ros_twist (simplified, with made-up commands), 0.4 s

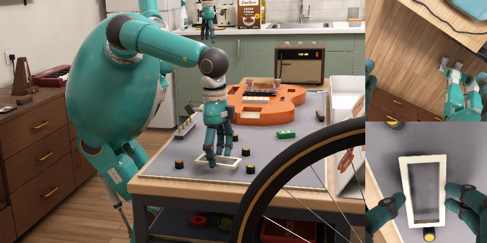R 396 -688 903, 2 3 -100, 32 95 4, 50, tips 0 -36 145, 12 32 147, -12 32 147. L 289 452 1055, 0 0 -100, 34 -94 0, 126, tips 0 75 145, 12 -74 147, -12 -74 147. Base. Camera 468 -1771 1324, -14 95 -29, 99 13 -4

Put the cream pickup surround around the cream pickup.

right_twist: {linear: {x: 0.058, y: 0.250, z: 0.067}, angular: {x: 0.07, y: 0.01, z: 0.09}}
right_gripper: {position: 0.036}
right_thumb: {thumb_x: 0.000, thumb_y: 0.000, thumb_z: 0.000}
right_index: {index_x: 0.000, index_y: 0.000, index_z: 0.000}
right_middle: {middle_x: 0.000, middle_y: 0.000, middle_z: 0.000}
left_twist: {linear: {x: 0.000, y: 0.000, z: 0.000}, angular: {x: 0.00, y: 0.00, z: 0.00}}
left_gripper: {position: 0.126}
left_thumb: {thumb_x: 0.000, thumb_y: 0.000, thumb_z: 0.000}
left_index: {index_x: 0.000, index_y: 0.000, index_z: 0.000}
left_middle: {middle_x: 0.000, middle_y: 0.000, middle_z: 0.000}
cmd_vel: {linear: {x: 0.000, y: 0.000}, angular: {z: 0.000}}
